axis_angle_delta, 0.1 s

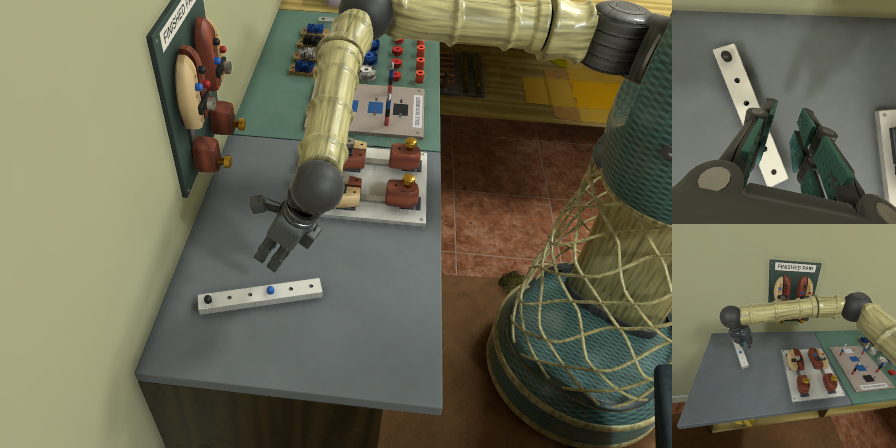R 824 -491 94, 10 -41 -91, -97 -26 1, 28. Base. Camera 1328 98 953, -53 -46 -71, -66 75 2

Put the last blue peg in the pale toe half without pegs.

position: 2.2 0.8 -1.0; rotation: -0.14 -0.91 0.38 0.5
base: 0.0 0.0 0.0
